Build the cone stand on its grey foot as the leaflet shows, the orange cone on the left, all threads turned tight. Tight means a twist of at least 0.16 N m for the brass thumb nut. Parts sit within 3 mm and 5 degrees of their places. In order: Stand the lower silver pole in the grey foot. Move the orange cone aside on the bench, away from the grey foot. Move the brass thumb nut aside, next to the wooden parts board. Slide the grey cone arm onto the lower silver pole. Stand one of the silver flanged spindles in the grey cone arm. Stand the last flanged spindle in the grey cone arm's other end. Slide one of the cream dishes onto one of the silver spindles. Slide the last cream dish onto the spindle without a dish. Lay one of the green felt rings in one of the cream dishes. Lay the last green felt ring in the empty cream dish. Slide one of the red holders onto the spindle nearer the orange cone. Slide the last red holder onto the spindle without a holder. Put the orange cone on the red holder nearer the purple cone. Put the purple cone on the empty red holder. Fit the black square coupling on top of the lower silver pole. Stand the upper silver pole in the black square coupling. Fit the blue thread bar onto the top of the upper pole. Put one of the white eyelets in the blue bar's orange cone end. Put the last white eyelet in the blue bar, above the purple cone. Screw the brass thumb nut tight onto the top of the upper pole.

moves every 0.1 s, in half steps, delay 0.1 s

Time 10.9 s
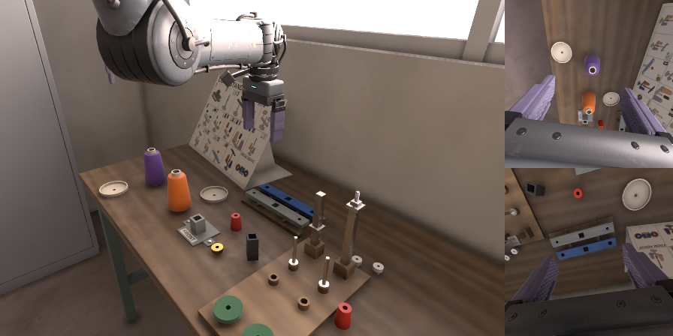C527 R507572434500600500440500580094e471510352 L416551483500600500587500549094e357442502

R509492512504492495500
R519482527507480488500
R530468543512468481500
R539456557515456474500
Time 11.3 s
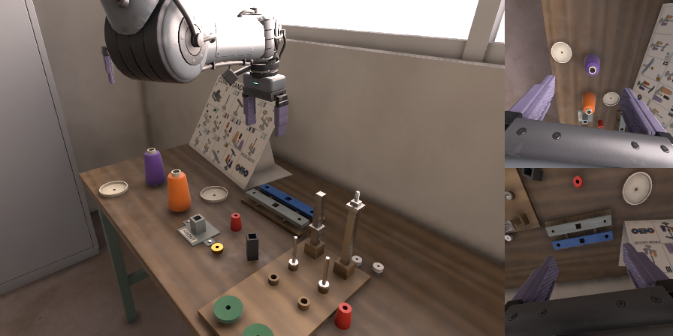C527 R510569439507600504431501573094e474510352 L416551483500600500587500549094e357442502

R541446569518442466500
R538438576517432460500
R528434579513422457500
R515434576511412453500
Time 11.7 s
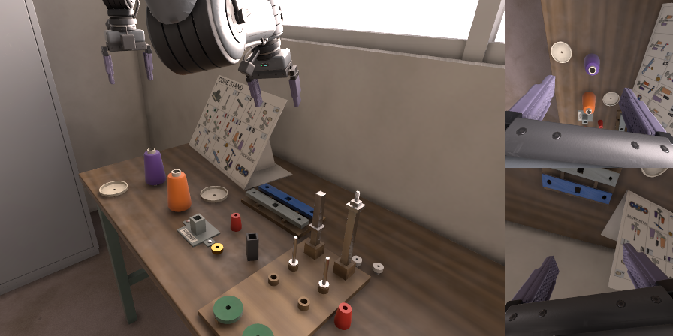C527 R519557454526593524408517535094e485506352 L416551483500600500587500549094e357442502

R503442565506404452500
R492456547497400450500
R484474528490398450500e586446490
R483496502483398452500e588438484
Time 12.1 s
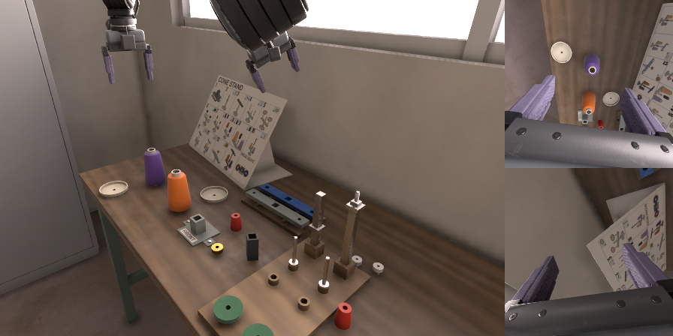C527 R519545467532581549421551467094e503498352 L416551483500600500587500549094e357442502

R491518468475400456500e583434477
R498534436469402461500e578428474
R512546408464408468500e570426470
R527552385459418474500e564424468
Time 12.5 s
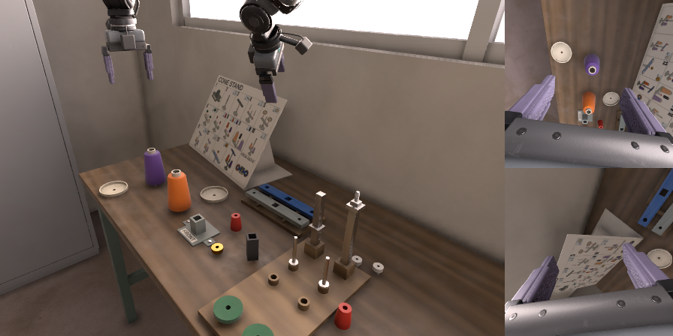C527 R517550458519583552487555417094e521483348 L416551483500600500587500549094e357442502

R536550367457426480500e555426467
R544544355457436487500e547430465
R548534351458446493500e538436466
R547522355460456497500e530442467
